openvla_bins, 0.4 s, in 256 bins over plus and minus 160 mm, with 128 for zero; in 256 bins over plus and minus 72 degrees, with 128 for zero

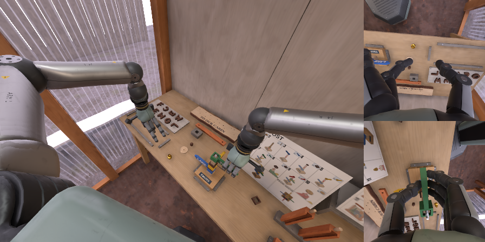R 229 220 634, -6 74 67, -70 45 -56, 6, tips 0 -13 144, 23 11 146, 0 11 146, -23 11 146. L -175 38 724, 3 71 71, -70 -49 52, 48, tips 0 34 145, 23 -102 129, 0 -32 147, -23 -102 129. Base. Camera 834, 0 -69 -73

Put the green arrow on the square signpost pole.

128 145 145 128 128 128 0 128 128 128 128 128 128 128 128 128 128 128 128 128 128 128 128 128 128 98 128 128 128 128 128 128 128 128 128 128 128 128 128 128 128
